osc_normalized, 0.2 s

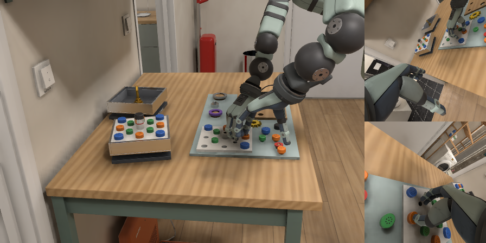R 474 41 40, -1 -1 -100, 69 72 -1, 34, tips 12 15 104, 20 62 105, 6 62 106, -9 34 55. L 413 339 182, 1 0 -100, -90 44 -1, 81, tips 13 10 103, 18 -89 104, 3 -89 105, -11 -90 102. Base. Camera 439 1123 563, 17 -90 -40, -98 -16 -5

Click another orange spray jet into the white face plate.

[0.000, -0.002, 0.005, 0.000, 0.000, 0.000, 0.21, 0.000, 0.000, 0.000, 0.000, 0.000, 0.000, 0.000, 0.000, 0.000, 0.000, 0.000, 0.000, 0.000, 0.000, 0.000, 0.000, 0.000, 0.000, -1.00, 0.000, 0.000, 0.000, 0.000, 0.000, 0.000, 0.000, 0.000, 0.000, 0.000, 0.000, 0.000, 0.000, 0.000, 0.000]
